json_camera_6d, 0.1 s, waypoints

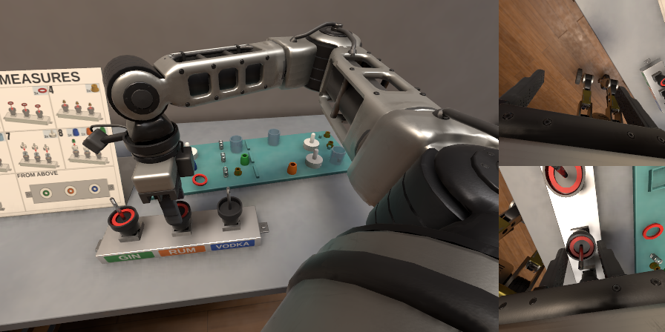R -130 71 387, 0 76 65, -16 -64 75, 46. L -473 74 77, 0 76 65, 68 -48 56, 110. Base. Head -47 41. Camera 1284, 0 -76 -65
{"right": {"position": [-0.130, 0.071, 0.387], "rotation": [-0.987, 0.105, -0.121, -0.160, -0.641, 0.750], "gripper": 0.046}, "left": {"position": [-0.473, 0.074, 0.077], "rotation": [-0.736, -0.441, 0.514, 0.677, -0.480, 0.558], "gripper": 0.110}, "base": [0.000, 0.000, 0.000], "head": [-0.826, 0.709]}

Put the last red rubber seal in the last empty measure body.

{"right": {"position": [-0.129, 0.025, 0.364], "rotation": [-0.987, 0.106, -0.121, -0.161, -0.643, 0.749], "gripper": 0.050}, "left": {"position": [-0.473, 0.074, 0.077], "rotation": [-0.736, -0.441, 0.514, 0.677, -0.480, 0.558], "gripper": 0.110}, "base": [0.000, 0.000, 0.000], "head": [-0.816, 0.707]}
